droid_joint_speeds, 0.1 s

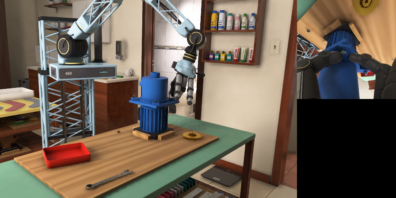R joints -27 45 5 86 -17 66 60, 682 297 994, -12 -32 -94, 94 -34 0, 15, tips 0 -22 159, 30 123 158, 0 16 160, -30 123 158. Torso joints 565. Base. Camera 1687 -443 1240, -84 50 -21, 51 86 2

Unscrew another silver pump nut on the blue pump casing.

[0.02, -0.12, -0.01, 0.12, 0.00, -0.01, -0.02, 0.92, 0.000, 0.017, -0.012, 0.000, 0.000, 0.000, 0.000, 0.000, 0.000, 0.000, 0.000, 0.000, 0.000, 0.001, 0.000, -0.01]
